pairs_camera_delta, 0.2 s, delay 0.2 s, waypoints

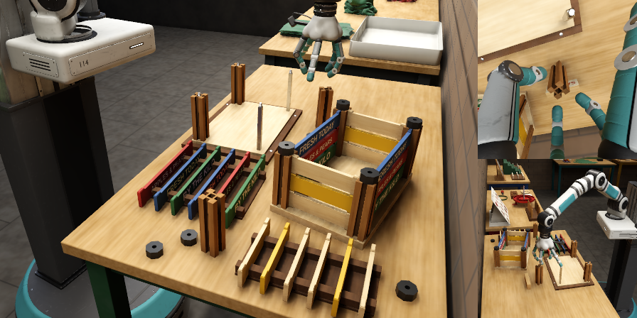R 223 -251 1171, -1 86 51, 100 3 -3, 58, tips 0 -37 147, 113 -37 129, 22 30 147, -22 30 147, -112 -36 129. Base. Camera 558, 0 -86 -51

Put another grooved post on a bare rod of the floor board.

position x=+26 y=+22 z=-6 rotation rx=+0.0 ry=-2.0 rz=-1.6 grip=-1 thumb thumb_x=+0 thumb_y=+0 thumb_z=+0 index index_x=-1 index_y=+0 index_z=+0 middle middle_x=+1 middle_y=+0 middle_z=+0 ring ring_x=+0 ring_y=+0 ring_z=+1 little little_x=+0 little_y=+0 little_z=+0
